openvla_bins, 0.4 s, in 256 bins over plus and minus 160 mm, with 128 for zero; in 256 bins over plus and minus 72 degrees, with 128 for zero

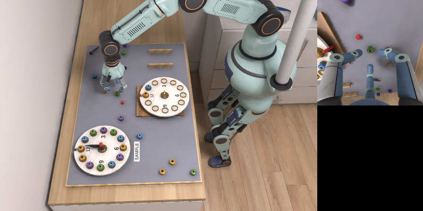R -189 -86 1369, -1 59 80, -75 -54 39, 43, tips 0 -30 147, 26 15 147, -26 15 147. Base. Camera 1126, 0 -59 -81

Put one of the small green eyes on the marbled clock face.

127 141 146 128 128 128 56 128 134 128 124 126 128 132 126 128 128 128 128
